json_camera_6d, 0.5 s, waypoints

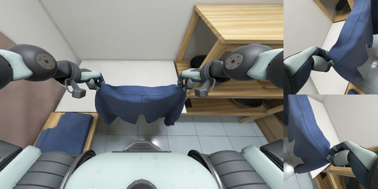R 169 -20 383, 4 61 79, -39 -72 58, 0, tips 15 42 101, 20 53 107, 5 50 106, -10 43 103. L -174 -19 382, -4 61 79, -40 72 -57, 0, tips 14 -44 99, 20 -51 105, 5 -48 105, -10 -43 102. Base. Head 0 57. Camera 627, 0 -54 -84
{"right": {"position": [0.169, -0.020, 0.383], "rotation": [-0.922, 0.328, -0.207, -0.385, -0.719, 0.578], "gripper": 0.000, "thumb": [0.015, 0.042, 0.101], "index": [0.020, 0.053, 0.107], "middle": [0.005, 0.050, 0.106], "ring": [-0.010, 0.043, 0.103]}, "left": {"position": [-0.174, -0.019, 0.382], "rotation": [0.915, 0.343, -0.213, -0.402, 0.715, -0.572], "gripper": 0.000, "thumb": [0.014, -0.044, 0.099], "index": [0.020, -0.051, 0.105], "middle": [0.005, -0.048, 0.105], "ring": [-0.010, -0.043, 0.102]}, "base": [0.000, 0.000, 0.000], "head": [-0.001, 1.000]}

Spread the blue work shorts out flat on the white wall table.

{"right": {"position": [0.170, 0.005, 0.446], "rotation": [-0.936, 0.301, -0.182, -0.345, -0.689, 0.637], "gripper": 0.000, "thumb": [0.019, 0.071, 0.080], "index": [0.017, 0.025, 0.092], "middle": [0.004, 0.036, 0.098], "ring": [-0.010, 0.043, 0.103]}, "left": {"position": [-0.174, 0.006, 0.445], "rotation": [0.933, 0.306, -0.188, -0.353, 0.687, -0.635], "gripper": 0.000, "thumb": [0.018, -0.068, 0.082], "index": [0.016, -0.025, 0.092], "middle": [0.004, -0.036, 0.098], "ring": [-0.010, -0.043, 0.102]}, "base": [0.000, 0.000, 0.000], "head": [0.002, 1.000]}
